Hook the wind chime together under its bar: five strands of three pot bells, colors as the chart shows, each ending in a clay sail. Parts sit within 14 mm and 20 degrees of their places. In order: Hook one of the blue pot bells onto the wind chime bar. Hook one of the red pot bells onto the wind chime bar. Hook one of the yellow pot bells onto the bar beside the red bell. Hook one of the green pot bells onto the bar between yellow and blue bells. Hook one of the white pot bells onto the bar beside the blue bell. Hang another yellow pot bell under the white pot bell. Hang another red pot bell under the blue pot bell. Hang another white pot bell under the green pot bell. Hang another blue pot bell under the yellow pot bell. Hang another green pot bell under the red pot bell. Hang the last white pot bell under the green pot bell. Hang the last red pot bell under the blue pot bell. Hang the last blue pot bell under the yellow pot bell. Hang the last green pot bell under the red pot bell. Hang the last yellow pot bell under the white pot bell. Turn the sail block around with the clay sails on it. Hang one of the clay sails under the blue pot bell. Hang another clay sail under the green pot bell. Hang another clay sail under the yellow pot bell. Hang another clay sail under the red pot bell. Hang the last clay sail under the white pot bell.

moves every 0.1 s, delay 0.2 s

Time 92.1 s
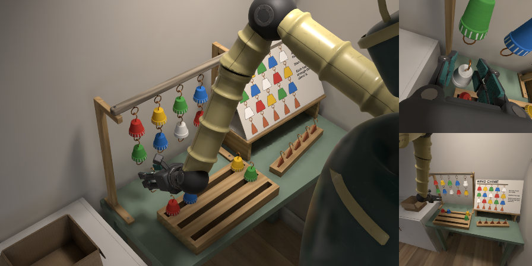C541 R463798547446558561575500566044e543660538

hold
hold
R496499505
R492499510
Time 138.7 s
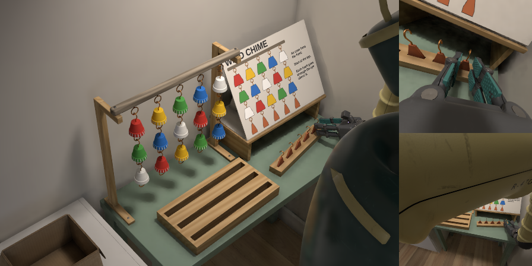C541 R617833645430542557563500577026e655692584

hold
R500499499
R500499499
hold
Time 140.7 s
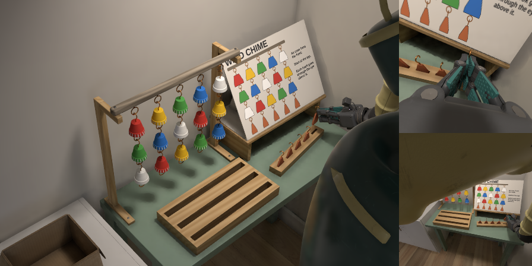C541 R614814644430542557563500577002e657672581

R467488475
R463496470500501500500
R461501468500502500500
R459503467500502500500
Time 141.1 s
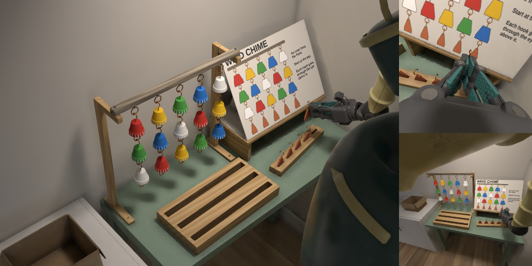C541 R600807632430542558564500577002e651664580

R459504466500503501500
R459504466500503501500
R459504466500503500500
R459504466500504500500
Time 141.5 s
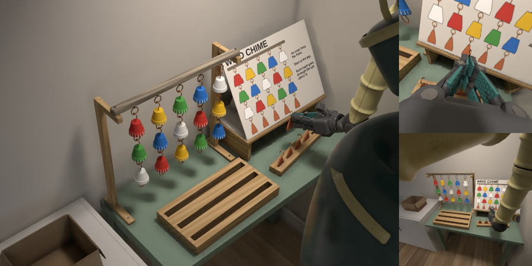C541 R584808620433542561567500574002e639666581

R459504467500504500500
R458505467500504500500
R456506471501503500500e465514499
R455508475501503500500
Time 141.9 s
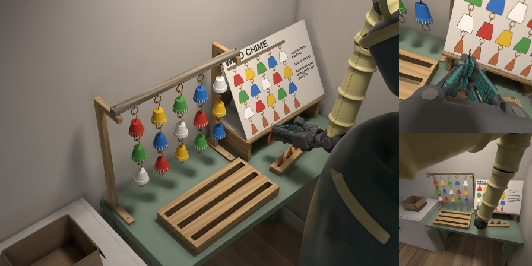C541 R563810604437542565572500569002e623670582

R453510481
R452512486
R454513493499500500500
R458512500
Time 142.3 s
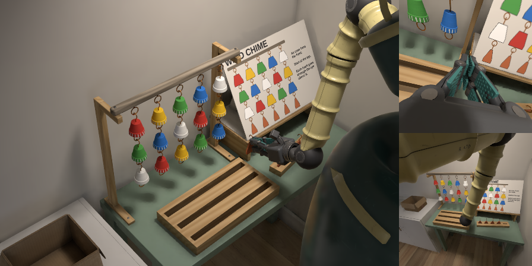C541 R545814596439542567574499567002e606677580

R469509502500500500500
R482506503
R492503502
hold
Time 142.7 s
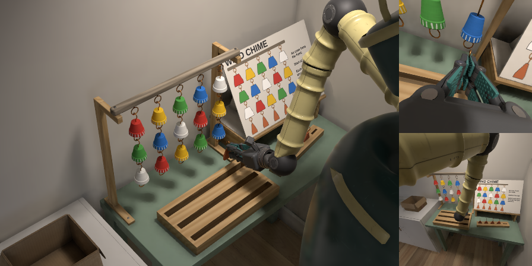C541 R529820596439542568574500567002e596682578

hold
R500499499
R499499500
R495500506
R491502512499501500500
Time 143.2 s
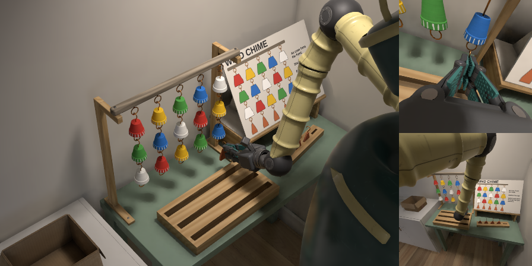C541 R528820596439542567574500567002e596682578

R490502511
R491500509
R494500506
R496502504
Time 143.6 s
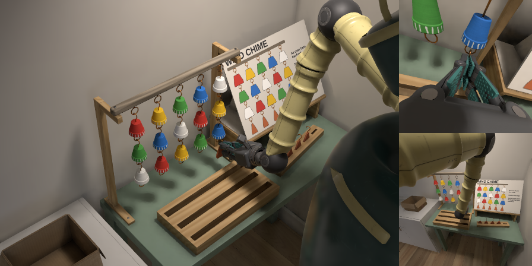C541 R524820601440543567575500567002e594683577

R498505502
R499507500
R500506499
R500505499500500500520
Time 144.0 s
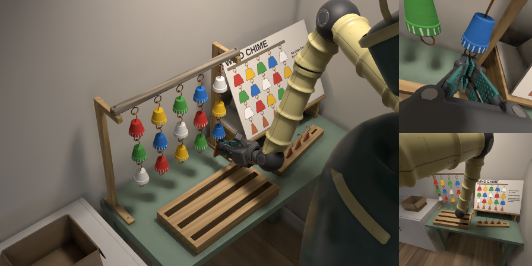C541 R523822603440543568575500566002e593685577

hold
hold
hold
hold
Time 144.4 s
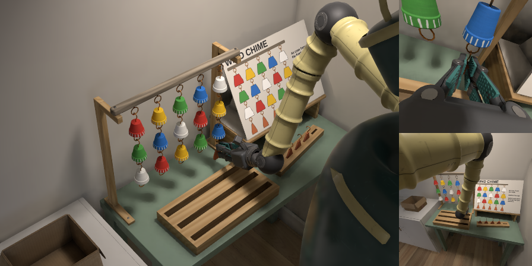C541 R523824602440543567575500567026e593686577

hold
R506496496
R513492491e510494503
R525488489e518490505
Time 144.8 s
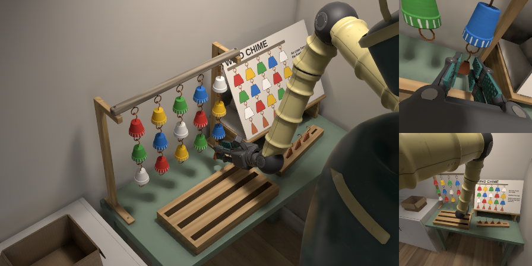C541 R525823601440543568575500566026e594685577

R536486489
R546487496
R551490505
R553493512
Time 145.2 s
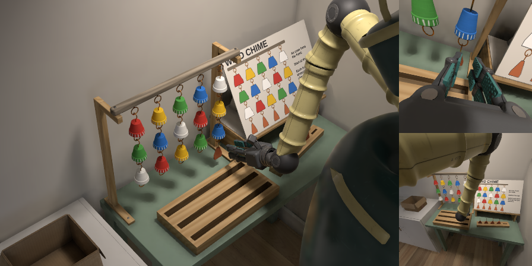C541 R542817598440543568575500566026e604679580

R552495515500499500500
R552495516501498500500
R553495516501497500500e545492504
R552496516500496500500
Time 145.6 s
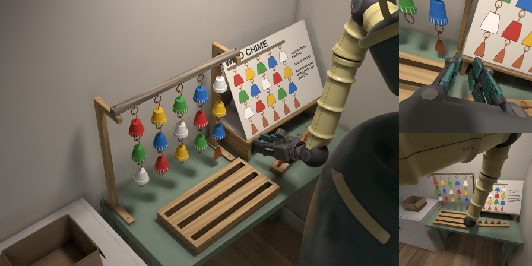C541 R562815603439542567574500568026e621675582

R552498518500495500500
R551500520500495500500
R549501521500495500500
R548504522500495500500
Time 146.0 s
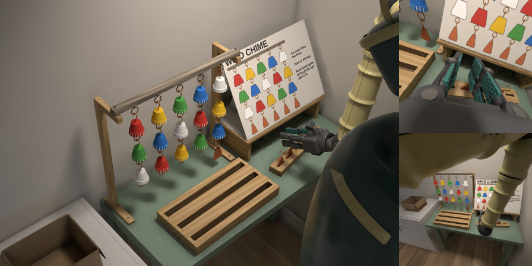C541 R588814612433542561568500573026e640671582

R547506525500496500500
R545508526
R540509524500499500500
R529507518
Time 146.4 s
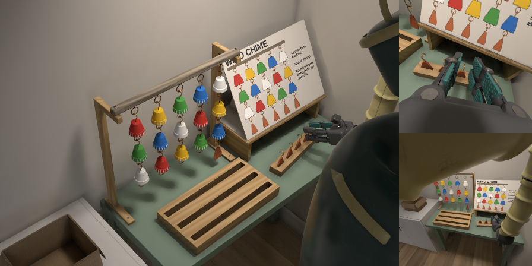C541 R609817623430542558564501577026e653673582

R519504511
R508501505
hold
hold
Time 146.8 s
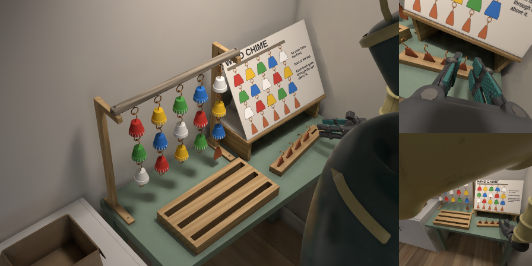C541 R616819627430542558564501577026e657676582

R495506502
R492513506
R487522510500500499500
R485527512
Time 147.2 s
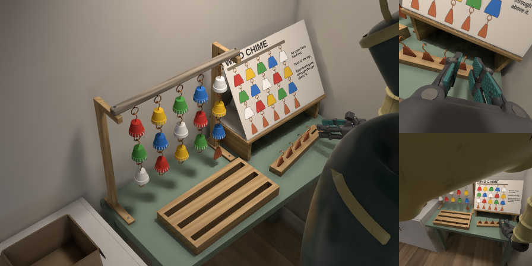C541 R614822629430542558564500577026e656679582

R486522509
R491514505
R495508503
R497504502
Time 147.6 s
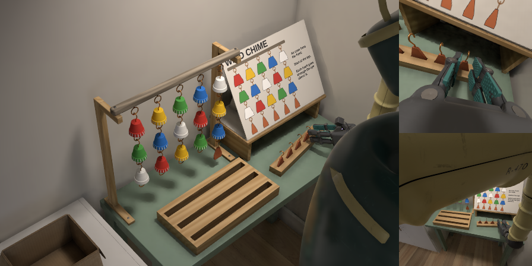C541 R609832633430543558564500577026e650688584

hold
hold
R500499499500500500474
hold
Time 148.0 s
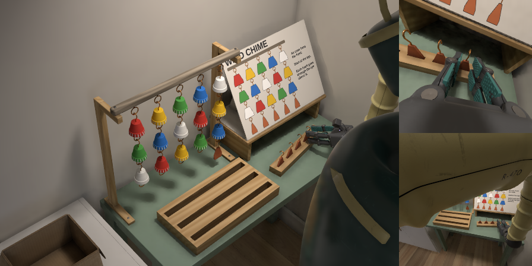C541 R608833634430543558564500577026e649690584

hold
hold
hold
hold
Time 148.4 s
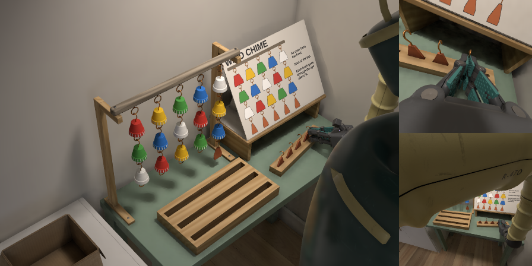C541 R608833634430543558564500577002e649690584

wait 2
R500493500
R500483500
R498470499e507472497
R496459498e508462495
R491457494e506458493
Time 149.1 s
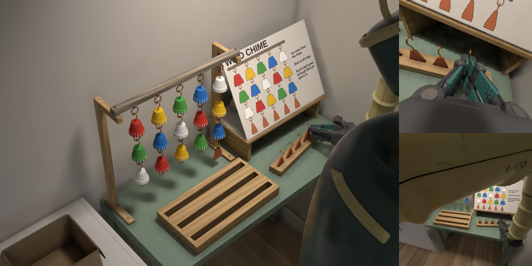C541 R608824634430543558564500577002e651683583

R484461490e499463493
R475470485501500500500e490472495
R467478480e484480497
R461489476e480489499
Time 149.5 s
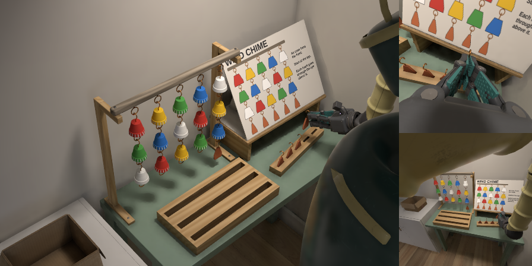C541 R601809629431543558564500577002e650666581

R458497473500501500500
R457503471500502500500
R455504471500502501500
R454504471500502501500
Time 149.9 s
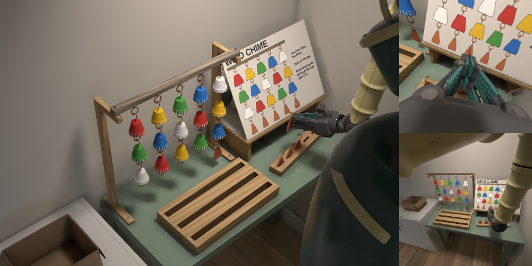C541 R584807618432543559565499576002e639664581

R455504470500503500500
R455503470500504500500
R455504470500504500500
R454504471500504500500
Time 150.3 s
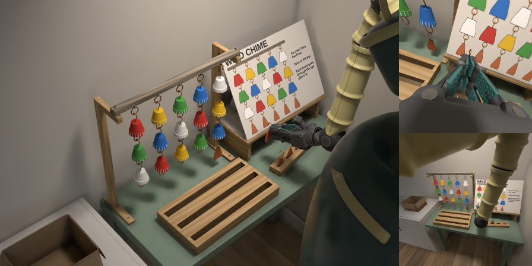C541 R563809606435543563569500572002e623668581

R455505471500503500500
R455505472500503500500
R454506473500503500500
R453508476500502500500
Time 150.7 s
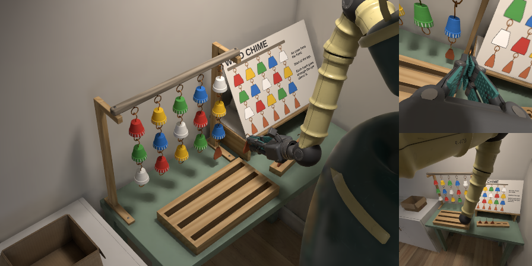C541 R541812592439543566573500568002e605673579

R453511479500501500500
R454514484e467521490
R458515489e472519491
R469512494e480515493
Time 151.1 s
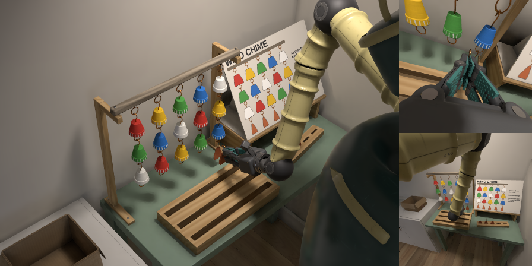C541 R522816585440543568575499567002e588680574

R481508498
R492504499
R498500500
hold
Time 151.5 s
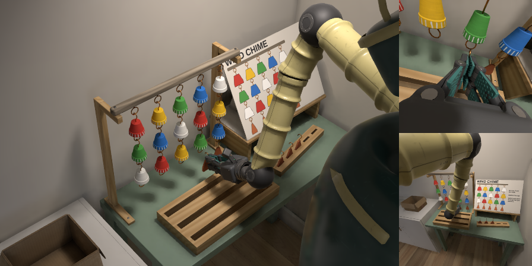C541 R512820583440543567574500567002e581685572

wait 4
R501500500
hold
hold
hold
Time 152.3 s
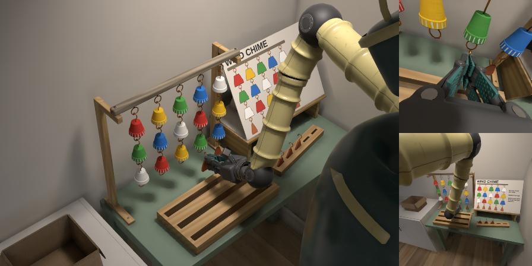C541 R513820583440543567574500567002e582685572

R496499505500501500500
R492499510
R490499510
R491499509
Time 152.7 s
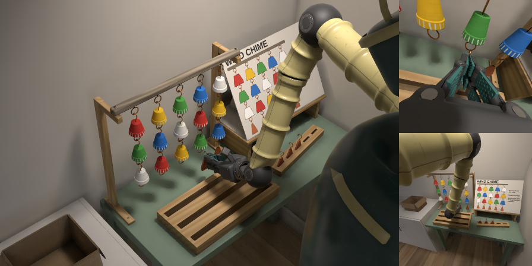C541 R511820586440543568575500566002e581685572

R494500506
R497502503
R498505502
R499507501
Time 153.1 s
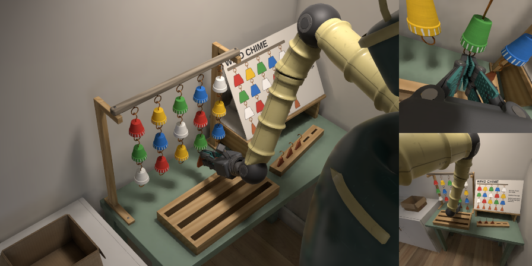C541 R508821589440543568575500566002e580685572

R500507500
R500504499500500501520
R500502499
hold
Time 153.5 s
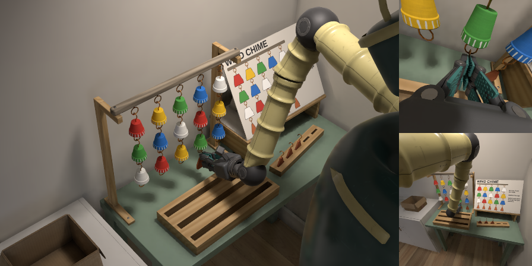C541 R508823589440542568575500566016e580688572

hold
hold
hold
R505498495
R513496488
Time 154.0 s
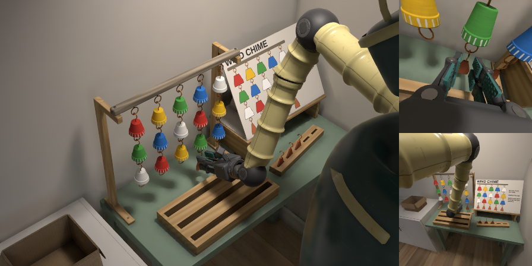C541 R508824589440542568575500566026e580688572

R525494481
R535493477
R543493480e519497508
R547494486e524497510
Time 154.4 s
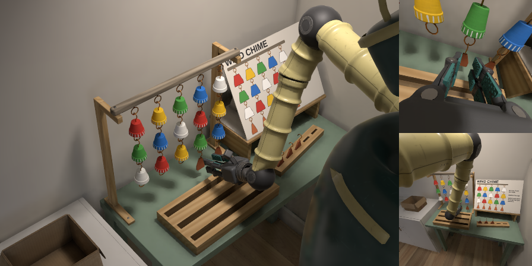C541 R518821581440543568575500566026e583686573

R551495495e528495511
R552497504e531496511
R552499511501499500500e533496511
R552499517501498500500e535495510
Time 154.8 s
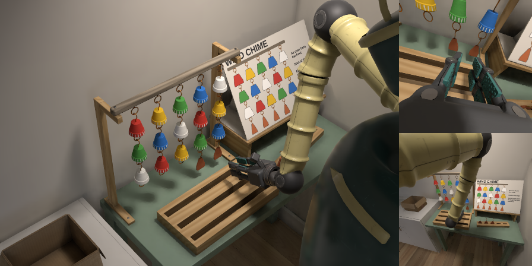C541 R543819579440542568575500567026e595684578

R551499520500497500500e537492509
R551500520500496500500e538493508
R550500521500496500500
R550500524500496500500
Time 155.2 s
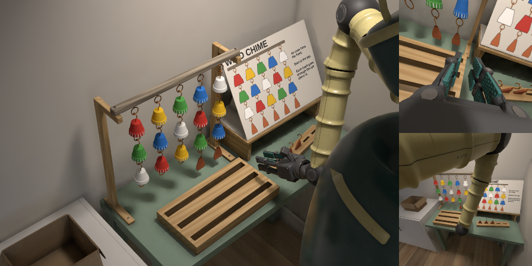C541 R563819586437542565572500570026e612681582

R547500526500496500500
R546500528500496499500
R544499531500496499500
R542500533500497500500
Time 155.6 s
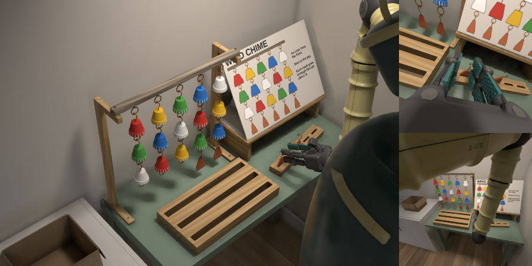C541 R587819599432542560566500575026e626677583

R539500535500498500500
R535499533
R525499525
R515500516
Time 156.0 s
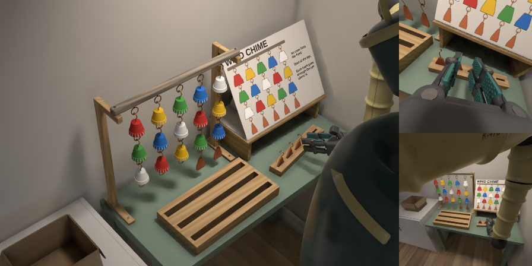C541 R602819612430542558564500577026e637675583

R507499507
R502499501
hold
hold
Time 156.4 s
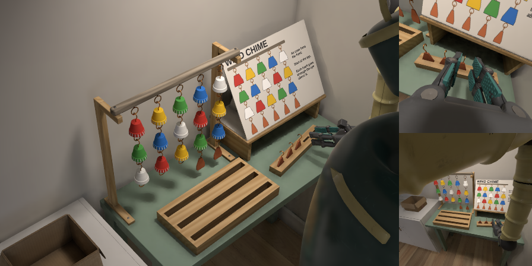C541 R607819616431542558564500577026e640675583

hold
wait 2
R498499499
hold
hold
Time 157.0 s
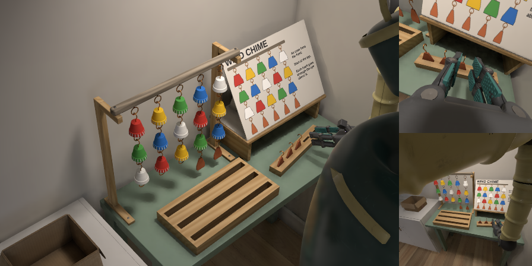C541 R607819616431543558564500577026e640675583

R500500500
hold
R498503501
R495509503
R490517507
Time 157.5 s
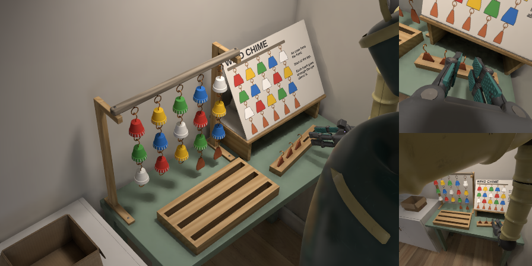C541 R606820616431543558564500577026e639676583

R485525512501499500500
R486526511
R490519508
R494511504
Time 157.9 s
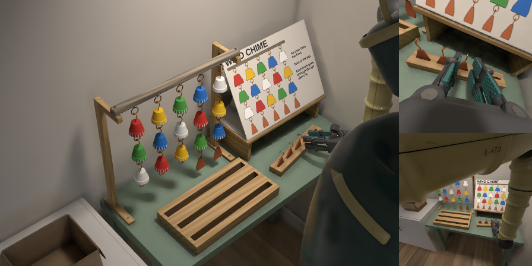C541 R600831621430542558563500577026e635686585

R496506502
R498503501
hold
hold
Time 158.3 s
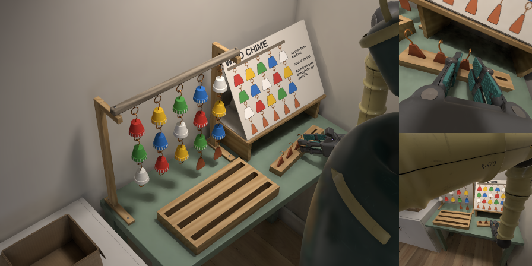C541 R599833622430542558564499577026e634689585

R500500499500500500474
hold
hold
hold
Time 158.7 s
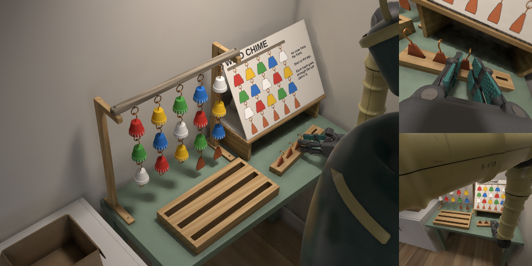C541 R599833622430542558564500577005e634690585

hold
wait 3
R499492500
R499483500
R498470500
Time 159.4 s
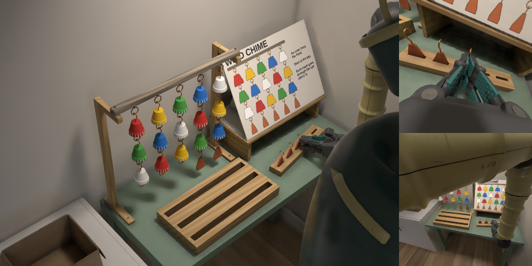C541 R599832622430542558564500577002e634688585

R495460499
R490459497
R486463494
R479470489
